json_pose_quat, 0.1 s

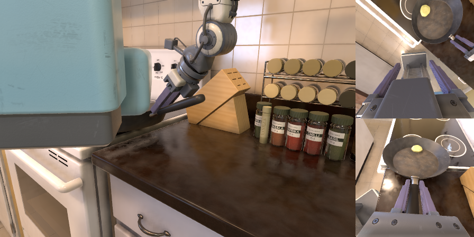R 643 -286 1029, 53 47 -71, 67 -75 1, 25. L 608 -47 1251, 0 0 -100, 0 -100 0, 80. Camera 32 -274 1176, 96 -9 -28, -10 -100 0
{"right": {"position": [0.643, -0.286, 1.029], "rotation": [0.134, -0.862, -0.331, -0.359], "gripper": 0.025}, "left": {"position": [0.608, -0.047, 1.251], "rotation": [0.000, -1.000, 0.000, 0.000], "gripper": 0.080}}

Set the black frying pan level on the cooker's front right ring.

{"right": {"position": [0.687, -0.231, 1.026], "rotation": [0.142, -0.857, -0.338, -0.363], "gripper": 0.000}, "left": {"position": [0.607, -0.047, 1.252]}}
